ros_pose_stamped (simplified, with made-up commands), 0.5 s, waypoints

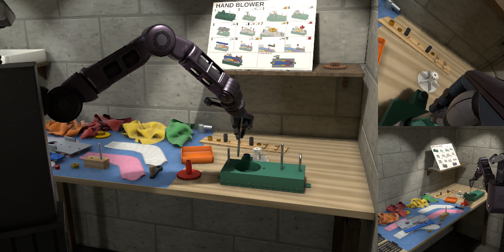R 153 -714 156, 0 0 -100, 60 -80 0, 0, tips 12 33 105, 20 42 105, 5 47 105, -8 35 51, -18 34 46. Base. Camera -992 -181 579, 91 -28 -29, -31 -95 -4
pose: {position: {x: 0.1533, y: -0.7144, z: 0.1560}, orientation: {x: -0.948, y: -0.318, z: -0.002, w: 0.001}}
gripper: {position: 0.0000}
thumb: {thumb_x: 0.0119, thumb_y: 0.0329, thumb_z: 0.1047}
index: {index_x: 0.0199, index_y: 0.0418, index_z: 0.1054}
middle: {middle_x: 0.0054, middle_y: 0.0473, middle_z: 0.1051}
ring: {ring_x: -0.0085, ring_y: 0.0347, ring_z: 0.0509}
little: {little_x: -0.0183, little_y: 0.0338, little_z: 0.0462}
base: {forward: 0.0000, left: 0.0000, turn_left: 0.000}

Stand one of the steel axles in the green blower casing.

pose: {position: {x: 0.0874, y: -0.7685, z: 0.1450}, orientation: {x: -0.965, y: -0.263, z: 0.002, w: 0.001}}
thumb: {thumb_x: 0.0128, thumb_y: 0.0379, thumb_z: 0.1027}
index: {index_x: 0.0196, index_y: 0.0442, index_z: 0.1055}
middle: {middle_x: 0.0052, middle_y: 0.0452, middle_z: 0.1042}
ring: {ring_x: -0.0085, ring_y: 0.0348, ring_z: 0.0508}
little: {little_x: -0.0181, little_y: 0.0338, little_z: 0.0461}
base: {forward: 0.0001, left: 0.0001, turn_left: 0.000}
